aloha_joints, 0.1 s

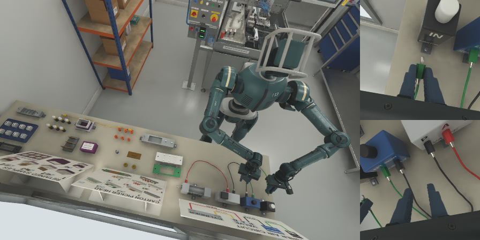R joints 80 12 -93 82 66 -71 -90, 534 24 104, 31 12 -94, -24 -95 -20, 27. L joints 88 40 -113 95 62 -53 -112, 555 198 61, 41 -2 -91, 0 -100 2, 15. Torso joints 497. Base. Camera 813 -429 1099, -52 0 -85, -18 98 10
[1.537, 0.704, -1.979, 1.652, 1.080, -0.919, -1.950, 0.13, 1.400, 0.214, -1.629, 1.432, 1.151, -1.241, -1.576, 0.24, 0.497, 0.000, 0.000, 0.000]

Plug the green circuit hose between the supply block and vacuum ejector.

[1.520, 0.662, -1.970, 1.598, 1.092, -0.908, -1.957, 0.00, 1.409, 0.332, -1.601, 1.576, 1.242, -1.406, -1.388, 0.24, 0.496, 0.000, 0.000, 0.000]
